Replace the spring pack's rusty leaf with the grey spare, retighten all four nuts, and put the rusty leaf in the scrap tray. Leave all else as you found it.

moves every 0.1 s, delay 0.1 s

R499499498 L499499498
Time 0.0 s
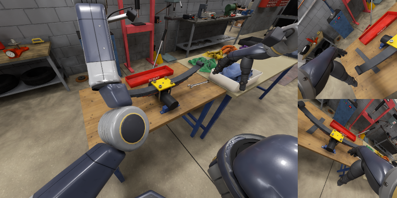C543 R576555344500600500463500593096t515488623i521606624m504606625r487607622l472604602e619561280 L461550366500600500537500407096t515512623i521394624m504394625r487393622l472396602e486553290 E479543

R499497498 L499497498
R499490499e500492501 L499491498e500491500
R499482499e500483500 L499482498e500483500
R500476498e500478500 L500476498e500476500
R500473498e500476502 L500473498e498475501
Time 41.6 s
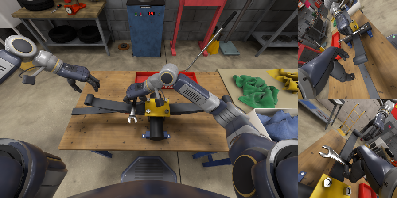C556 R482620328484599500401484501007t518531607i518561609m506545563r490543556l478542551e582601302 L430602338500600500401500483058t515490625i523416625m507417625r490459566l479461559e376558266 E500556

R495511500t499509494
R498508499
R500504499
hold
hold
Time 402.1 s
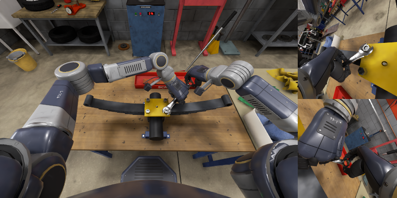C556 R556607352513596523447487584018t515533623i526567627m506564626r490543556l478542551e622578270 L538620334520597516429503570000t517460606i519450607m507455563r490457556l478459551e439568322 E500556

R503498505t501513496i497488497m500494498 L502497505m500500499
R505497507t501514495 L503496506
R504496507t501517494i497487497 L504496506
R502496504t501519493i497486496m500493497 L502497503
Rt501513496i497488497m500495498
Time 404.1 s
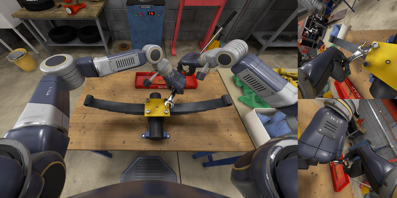C556 R544600366506596526423488563018t513533623i526567627m505564626r490543556l478542551e616572287 L533613343514597522410503543000t517460606i519450607m507455563r490457556l478459551e429561321 E500556

R468499511501482500500e483500525 L483499505500482500500e482486495
R468500509501482500500e482499524 L483499504500482500500e484482495
R469500508500483500500 L483499504501483500500
R469500508500483500500 L484499505500483500500
R468499507500482500500 L484499505500482500500
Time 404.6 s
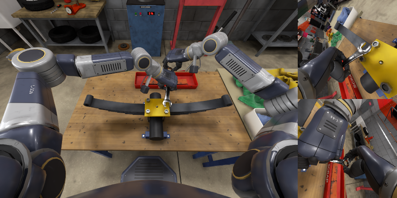C556 R528600372498596526408488536018t513533622i526567627m505564626r490543556l478542551e608572298 L524613346507596525401503515000t517460606i519450607m507455563r490457556l478459551e422554319 E500556

R468500506500482500500 L484500505500482500500e493479495
R469499505501483501500t502513495 L484499505500482500500
R469499504501483500500e471497521 L484499505500482500500
R469500503501482500500e468496521 L484499505500482500500
R469500502500482500500e466497519 L484499505500482500500
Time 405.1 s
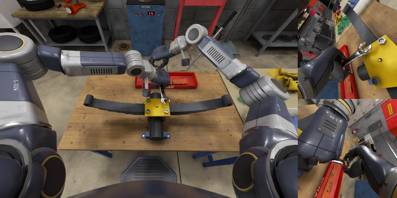C556 R509600376488596523401488500018t513533622i526567627m505564626r490543556l478542551e590572313 L515613350497597526403503477000t517460606i519450607m507455563r490457556l478459551e417541315 E500556

R469500501500483500500e465495518 L484500505500482500500
R470499501501483500500e464493516 L485500506500483500500
R474499500501485500500e467493513 L487499505500485500500
R479499499500487500500 L489499503500487500500
R482500498500489500500 L490499503500488500500
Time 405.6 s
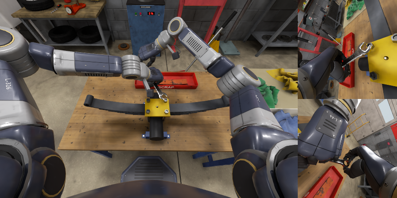C556 R493600376481596519406488469018t514533622i526567627m505564626r490543556l478542551e572568320 L506613354489597523415503448000t517460606i519450607m507455563r490457556l478459551e416539314 E500556

R483499498500490500500 L492499503500490500500
R490500498500493500500 L495499501500494500500
hold
R500499499 L500499499500499501500
hold
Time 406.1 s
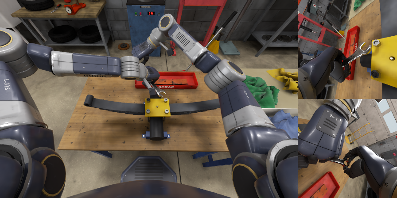C556 R487601376479596516411487457018t514533622i526568627m505564626r490543556l478542551e565567322 L503613355486597522422503438000t517460606i519450607m507455563r490457556l478459551e416540314 E500556

hold
hold
hold
hold
R501500498 L501500499
R502500498
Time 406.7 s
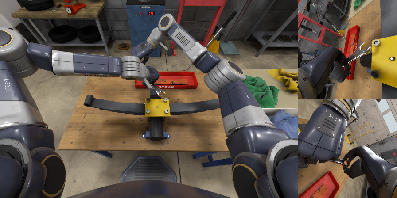C556 R487601376479596516410487457018t513533622i526567627m505564626r490543556l478542551e565567322 L503613355486597522422502438000t517460606i519450607m507455563r490457556l478459551e416540314 E500556

hold
L500499499
Rt503513496m501495499
hold
R501502498501501501500 L499502499501501500500
R502507498502502502500 L498509498502503502500
R503509497501503502500 L499512496
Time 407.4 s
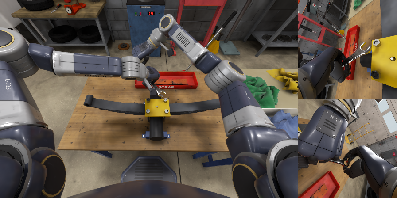C556 R487601376478596516410487458018t514533622i526567627m506564627r490543556l478542551e566568322 L503614355486596522422503438000t517460606i519450607m507455563r490457556l478459551e416540314 E500556

R504509495 L503511494500501501500e506505504
R505507494501500501500 L505507494
R505503494 L505503494
R504501495 L505501495
R504499498 L504499499
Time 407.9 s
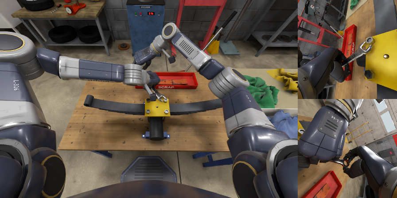C556 R490606374476595519410485460018t514533622i526567627m506564627r490543556l478542551e571573320 L504620353484596523420501440000t517460606i519450607m507455563r490457556l478459551e418543316 E500556

R506499503500502500500 L505499502501502500500
R511499507500506500500 L506499504501506500500
R514499507500508500500 L507499504500509501500
R515499506500509500500 L508499503500509500500
R515500505500509500500t502516494i497488497e513500496 L508499502500509500500
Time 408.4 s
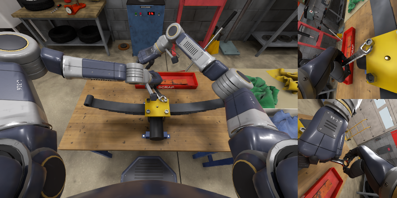C556 R495606377478595521406485468018t515533622i526567627m506564627r490543556l478542551e576574318 L507620355486596525415501448000t517460606i519450607m507455563r490457556l478459551e419543316 E500556

R515500504500509500500t502519493m500494497e513500496 L508499501500509500500
R512500502500507500500t502521492i497487496m500493497e511500496 L507499500500507500500
R507500500500504500500t502517494i497488497m500494498e506501497 L504499498500505500500
R504500497500502500500t502514495m500495498 L502499497
R502500495t502513496i498489497 L501500495
